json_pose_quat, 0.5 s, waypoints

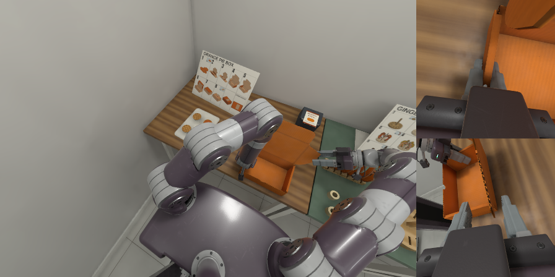R 524 -239 172, -13 79 -59, 96 -3 -26, 50. L 429 40 38, 48 0 -88, 1 -100 0, 13. Base. Camera 4 33 836, 46 27 -84, 50 -87 0
{"right": {"position": [0.524, -0.239, 0.172], "rotation": [0.389, -0.681, -0.576, -0.230], "gripper": 0.050}, "left": {"position": [0.429, 0.040, 0.038], "rotation": [0.001, -0.969, -0.003, -0.245], "gripper": 0.013}, "base": [0.000, 0.000, 0.000]}

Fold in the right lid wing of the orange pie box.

{"right": {"position": [0.524, -0.222, 0.158], "rotation": [0.391, -0.680, -0.577, -0.229], "gripper": 0.000}, "left": {"rotation": [0.002, -0.970, -0.004, -0.245], "gripper": 0.008}}
